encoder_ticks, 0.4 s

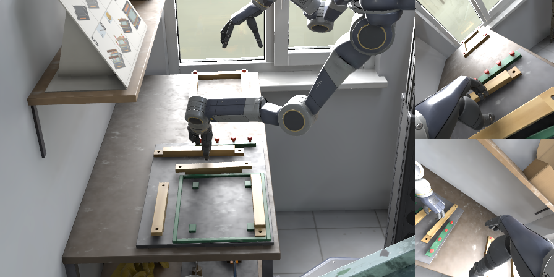R joints 64 54 -68 126 42 -98 37, 432 -231 338, 0 0 -100, 100 0 0, 96, tips 15 -12 123, 21 106 124, 4 106 125, -13 107 122, -28 104 102. L joints -9 38 -11 42 44 -68 -77, 537 -14 56, 0 0 -100, -12 99 0, 40, tips 15 -20 124, 24 -74 125, 6 -74 125, -10 -40 66, -22 -39 60. Torso joints 725. Base. Camera 285 1625 1049, 13 -86 -50, -99 -12 -5
2776,2662,1279,3479,2524,930,2465,96,15,-12,123,21,106,124,4,106,125,-13,107,122,-28,104,102,1948,2486,1921,2523,2544,1276,1170,40,15,-20,124,24,-74,125,6,-74,125,-10,-40,66,-22,-39,60,725,0,0,2048

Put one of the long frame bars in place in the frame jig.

2776,2662,1279,3479,2524,929,2465,96,15,-12,123,21,106,124,4,106,125,-13,107,122,-28,104,102,1950,2484,1919,2556,2537,1253,1193,43,15,-18,124,24,-76,125,6,-76,125,-10,-40,66,-22,-38,60,725,0,0,2048
